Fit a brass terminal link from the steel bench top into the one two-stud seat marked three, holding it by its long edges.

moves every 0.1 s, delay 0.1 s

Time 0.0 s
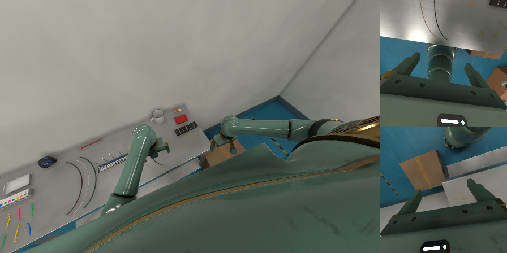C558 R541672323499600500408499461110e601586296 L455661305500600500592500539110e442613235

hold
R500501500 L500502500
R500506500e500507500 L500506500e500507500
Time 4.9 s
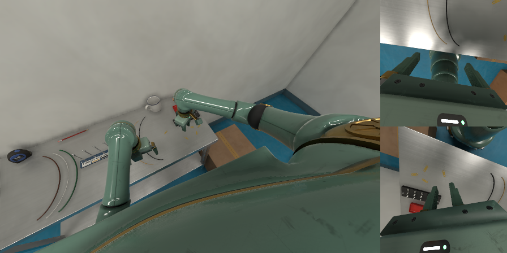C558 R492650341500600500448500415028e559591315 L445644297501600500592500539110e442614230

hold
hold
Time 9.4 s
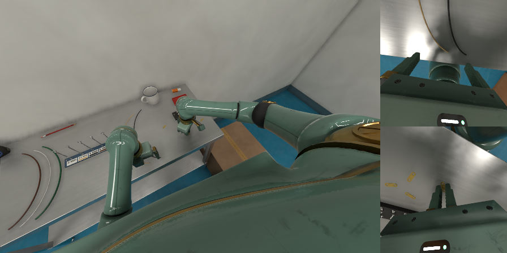C558 R493655336500600500455500411010e562589316 L448644292501600500592500539110e445615225

R499502492500482499500
R499502491500481499500
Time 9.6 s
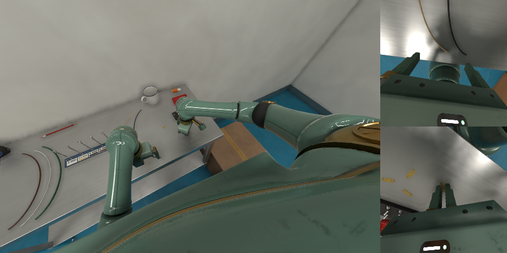C558 R493655335500600500468500405010e562589316 L448644292501600500592500539110e445615225

R499501491499480500500
R500501490499480500500
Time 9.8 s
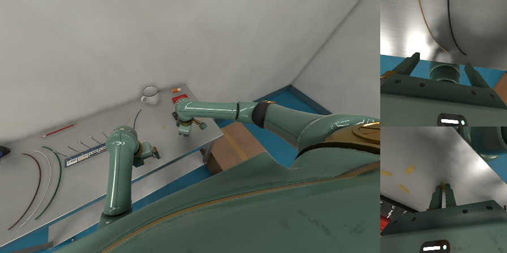C558 R492655334500600501481501402009e562589316 L448644292501600500592500539110e445615225

R501502490499481499500
R501501491500481499500
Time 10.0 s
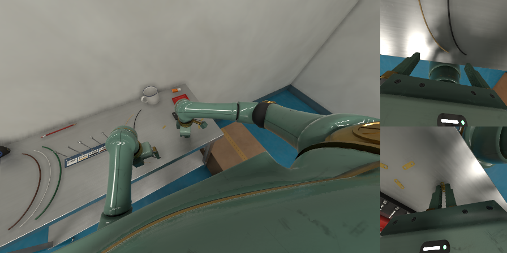C558 R492655332500600500495500400010e562589316 L448644292501600500592500539110e445615225

R501502491500481500500
R502502491499481500500
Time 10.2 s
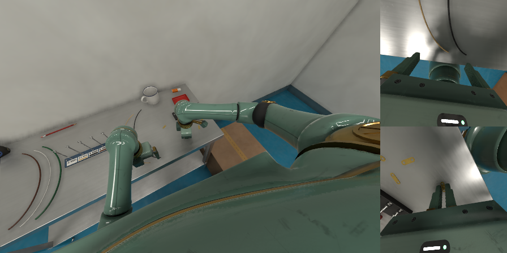C558 R492655330500600500509500400010e563589316 L448644292501600500592500539110e445615225

R503501490499481500500
R504501490500480499500
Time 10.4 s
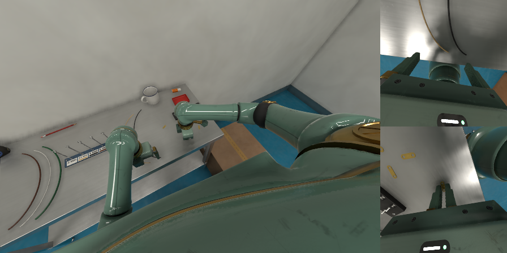C558 R492655329500600500523500403010e563589316 L448644292501600500592500539110e445615225

R505502491500481499500
R505502491499481500500
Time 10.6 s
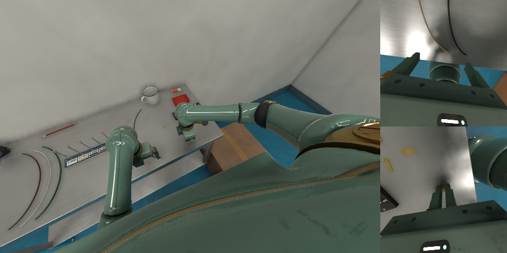C558 R493655327500600501537501407010e564588316 L448644292501600500592500539110e445615225

R506501491499481500500
R507501491500481499500
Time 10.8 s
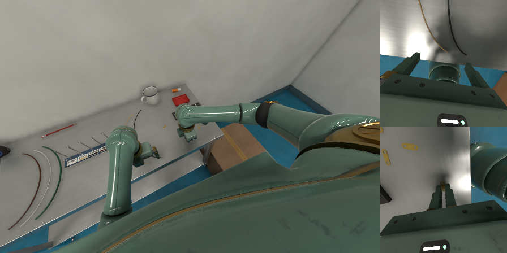C558 R494655325500600500549500413009e565588316 L448644292501600500592500539110e445615225

R506501492500481499500
R506501493500481500500
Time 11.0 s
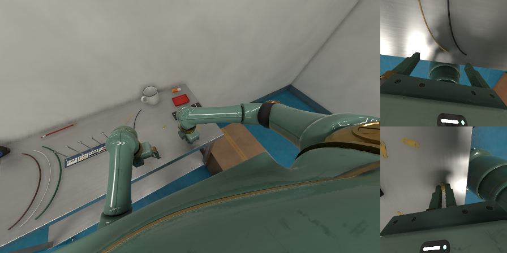C558 R495655324500600500561500421010e566588316 L447644292501600500592500539110e445615225

R508501493500481500500
R509501493500481500500
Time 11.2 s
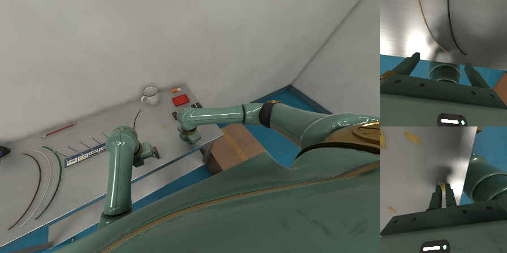C558 R496655322500600500571500430010e568588316 L448644292501600500592500539110e445615225

R510501493500481499500
R511501493500482499500
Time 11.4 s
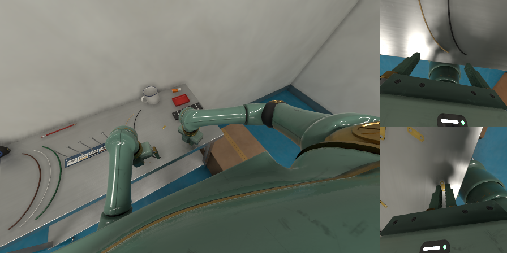C558 R498656321499600500581501441010e570587315 L448644292501600500592500539110e445615225

R513501494499482499500
R511501495499484500500
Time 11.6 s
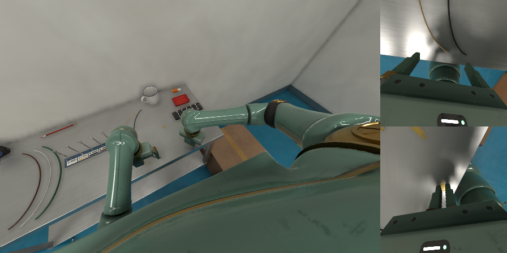C558 R500656319500600500588500452010e572587315 L448644292501600500592500539110e445615225

R509501496500488500500
R506501498500493499500
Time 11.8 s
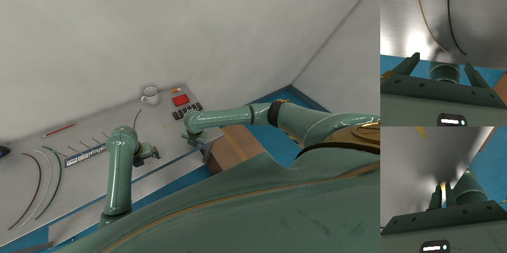C558 R502656318500600500593500463010e574586315 L448644292501600500592500539110e445615225

R503501499500497499500
hold
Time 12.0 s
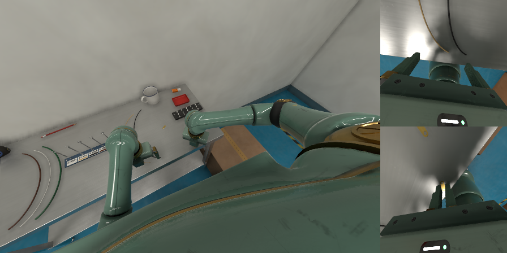C558 R503656318500600500595500469010e575586315 L448644292501600500592500539110e445615225

R501501500
hold
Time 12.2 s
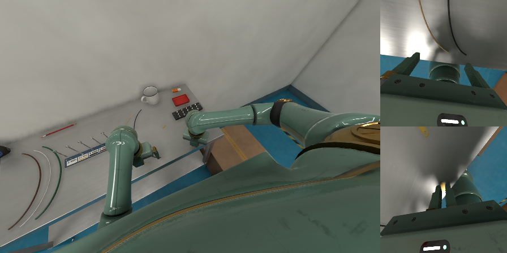C558 R504656318500600500595500470011e575586315 L448644292501600500592500539110e445615225

hold
R502501500500499500500
R506501501500494500500
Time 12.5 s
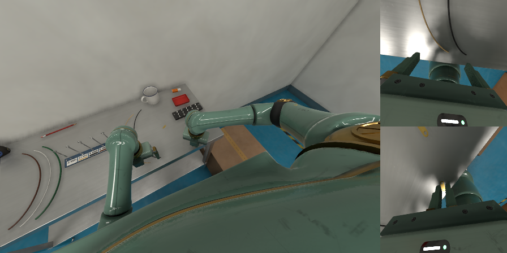C558 R504656318500600500595500470011e575586315 L448644292501600500592500539110e445615225

R509501502500489499500
R511501502500485499500
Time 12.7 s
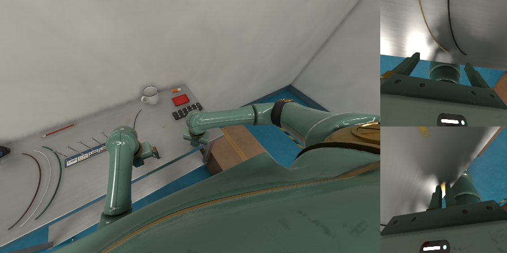C558 R505656318499600500597501474010e576585315 L448644292501600500592500539110e445615225

R512501501500483500500
R513501500500482500500
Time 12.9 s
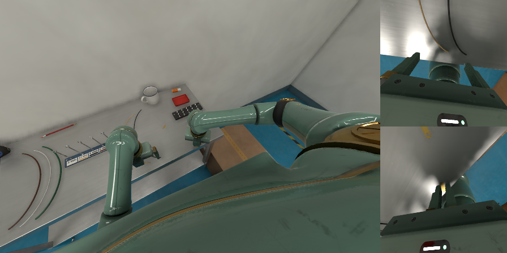C558 R506656318500600500599500485011e577585315 L448644292501600500592500539110e445615225

R512501499500481499500
R510501500500482499500
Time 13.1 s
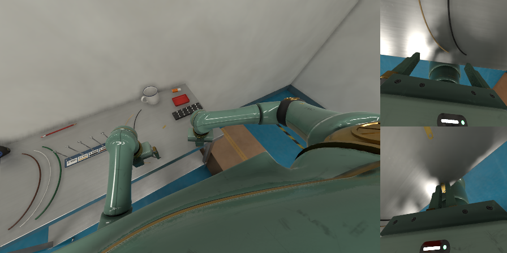C558 R509656318500600500600500498010e580583315 L448644292501600500592500539110e445615225

R507501500500482500500
R505501500500482500500
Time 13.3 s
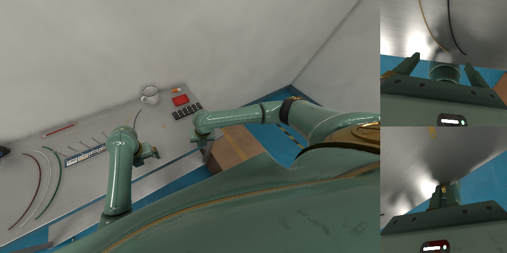C558 R511656318500600500599500511011e581583315 L448644292501600500592500539110e445615225

R503501500500481499500
R502501500500481499500
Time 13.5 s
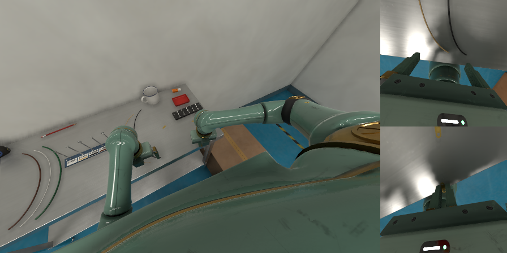C558 R512656318500600500597500524011e582582315 L448644292501600500592500539110e445615225

R501501499500483500500
R500501499500486500500
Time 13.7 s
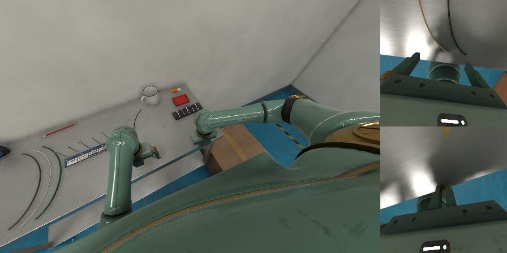C558 R512656318500600500594500535010e582581315 L448644292501600500592500539110e445615225

R500501498500490500500
hold
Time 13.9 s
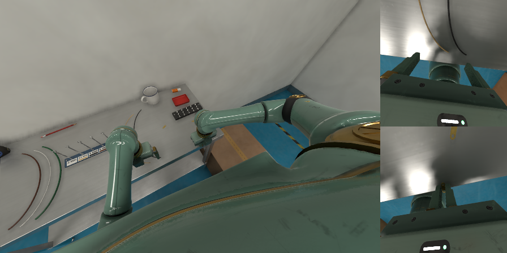C558 R512656319500600500588500548010e582581315 L448644292501600500592500539110e445615225

hold
hold
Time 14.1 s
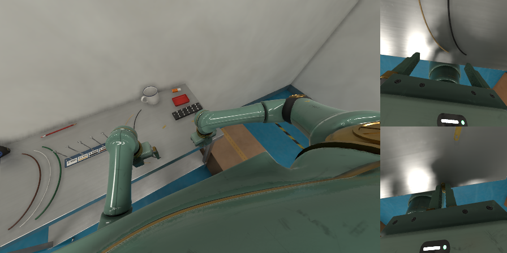C558 R512656318500600501586500551010e582581315 L448644292501600500592500539110e445615225

R500499498499502499506
R501498498499503499500
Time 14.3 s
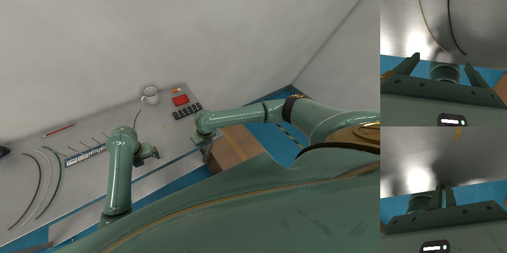C558 R512656318500600501586500551010e582581315 L448644292501600500592500539110e445615225

R502498495500503500500
R505499492
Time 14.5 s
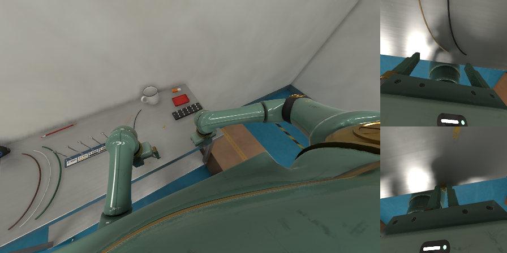C558 R513655318501600500587500550016e582581315 L447644292501600500592500539110e445615225

R505500492
R503500495
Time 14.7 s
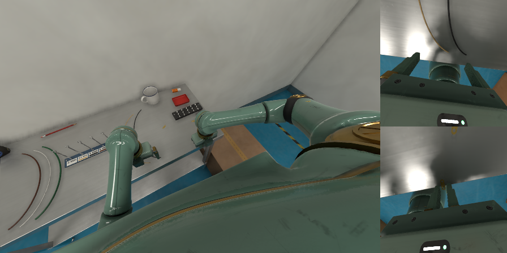C558 R514655316500600500588500548016e583581315 L448644292501600500592500539110e445615225

R500501499
R499502500
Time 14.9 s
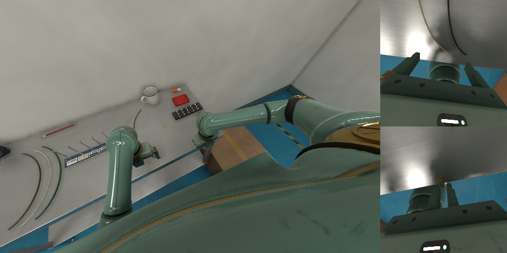C558 R514655315500600500588500548016e584581314 L447644292501600500592500539110e445615225

hold
hold
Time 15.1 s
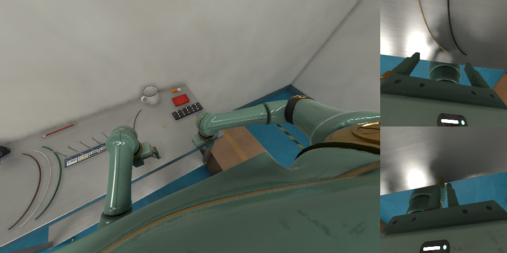C558 R514656315500600500588500548016e584581314 L448644292501600500592500539110e445615225

hold
R500500500500500500496
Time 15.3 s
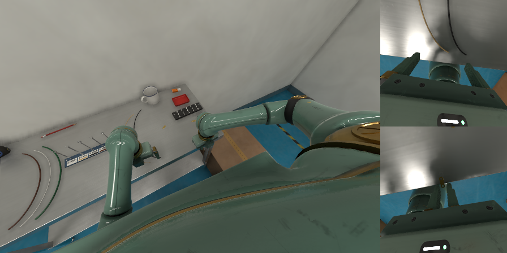C558 R514656315500600500588500548016e584581314 L447644292501600500592500539110e445615225

hold
R500500500500500500497
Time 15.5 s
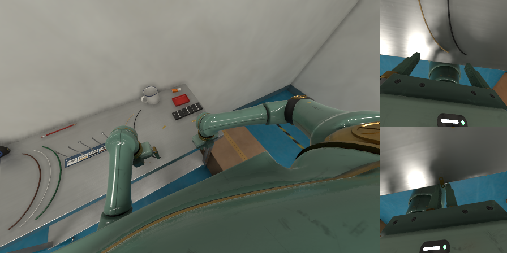C558 R514656315500600500588500548012e584581314 L448644292501600500592500539110e445615225

hold
R500499500500500500497
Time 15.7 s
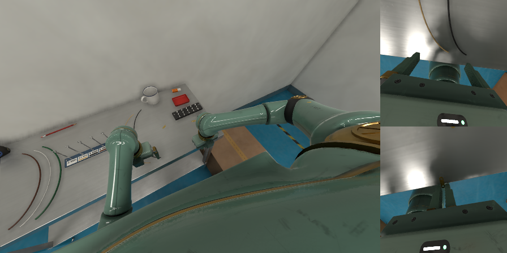C558 R514656315500600500588500548009e584581314 L448644292501600500592500539110e445615225

hold
hold
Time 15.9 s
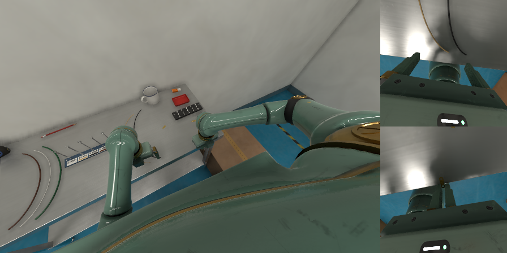C558 R514656315500600500588500548008e584581314 L448644292501600500592500539110e445615225

hold
R500496501
R499491503
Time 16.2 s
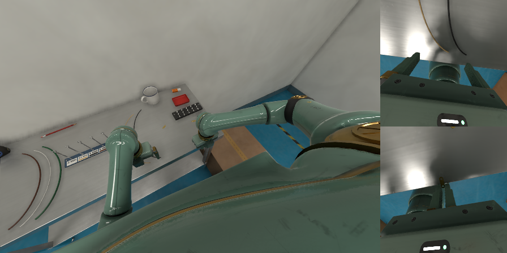C558 R514656315500600500588500548008e584581314 L448644292501600500592500539110e445615225

R496485510
R492482520
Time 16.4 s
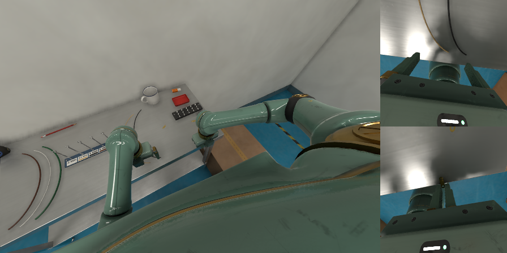C558 R514654316500600500588500548008e584580315 L447644292501600500592500539110e445615225

R488483533
R485487543
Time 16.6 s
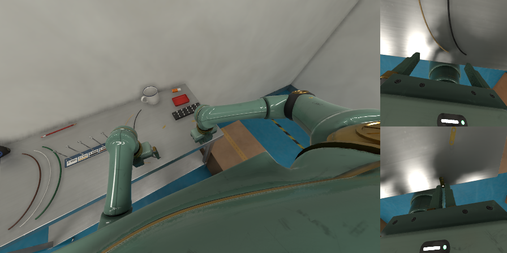C558 R512650322500600500588500548008e583579317 L447644292500600500592500539110e445615225

R483490549
R482493550
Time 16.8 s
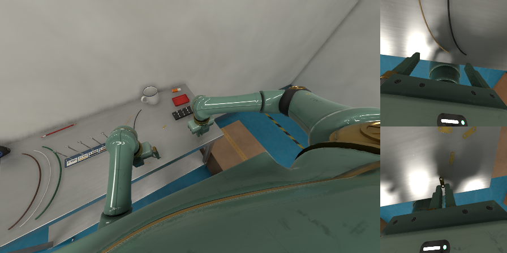C558 R509648329500600500588500548008e579577320 L448644292500600500592500539110e445615225

R481495550
R482498550
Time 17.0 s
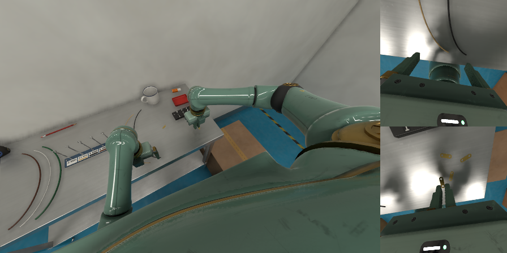C558 R505646343501600499588500548008e574576322 L448644292500600500592500539110e445615225

R482500550
R483502548
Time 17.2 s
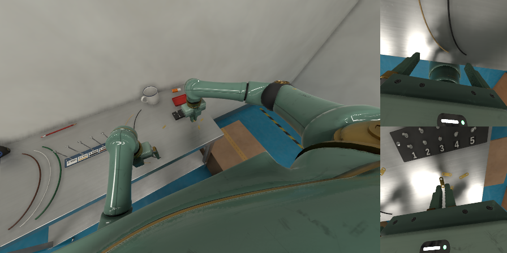C558 R502646351501600499588500548008e567575324 L448644292500600500592500539110e445615225

R485502541
R488503533
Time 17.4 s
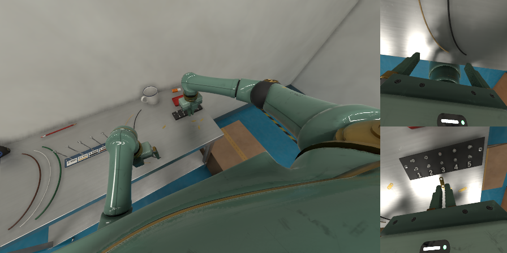C558 R497646363501600499588500548008e559575326 L448644292500600500592500539110e445615225

R492504522
R496504513
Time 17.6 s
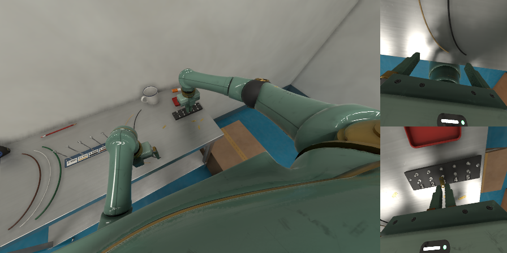C558 R495647369500600499588500548008e551575326 L448644292500600500592500539110e445615225

R498503506
R499502502501501500500
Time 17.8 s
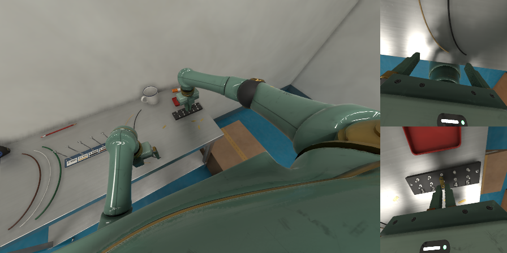C558 R494648372500600499588500548008e548574326 L448644292500600500592500539110e445615225

R500501500
hold
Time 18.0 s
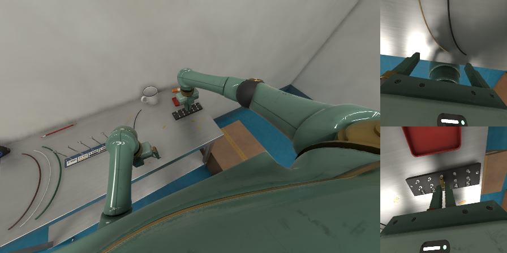C558 R494648372500600500588500548008e547574326 L448644292500600500592500539110e445615225

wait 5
R500500500500499500500
R500502500
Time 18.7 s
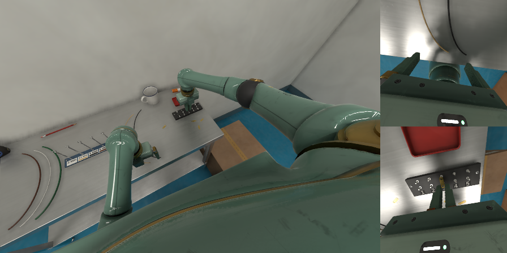C558 R494648372500600500588500548008e547575326 L448644292501600500592500539110e445615225

hold
hold
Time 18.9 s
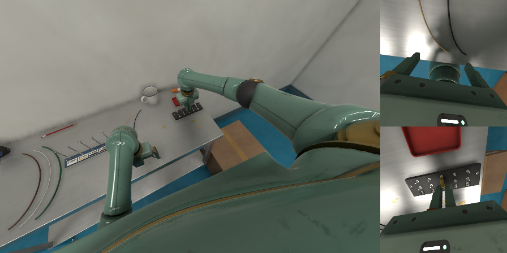C558 R494649372500600500588500548008e547575326 L448644292501600500592500539110e445615225

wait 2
R500500500
hold
R500501500
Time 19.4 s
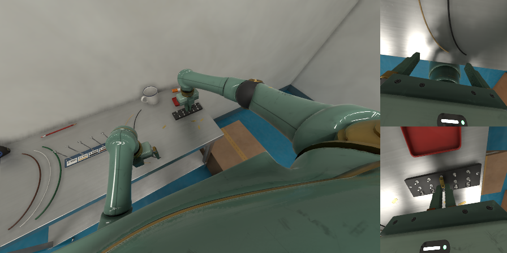C558 R494649372500600500588500548008e546575326 L448644292501600500592500539110e445615225

hold
R500501499
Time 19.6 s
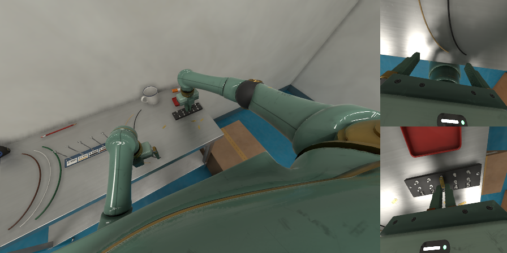C558 R494649372500600500588500548008e546575326 L448644292501600500592500539110e445615225

hold
R501501500
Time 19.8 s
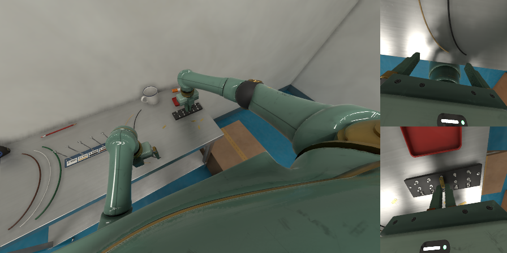C558 R494650372500600500588500548008e546575326 L448644292501600500592500539110e445615225

R500502500
R500503500
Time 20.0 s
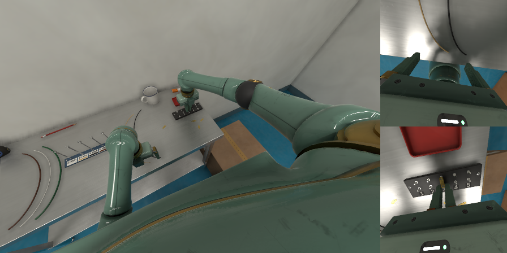C558 R494650372500600500588500548008e546575326 L448644292501600500592500539110e445615225

R500503500
R500503500
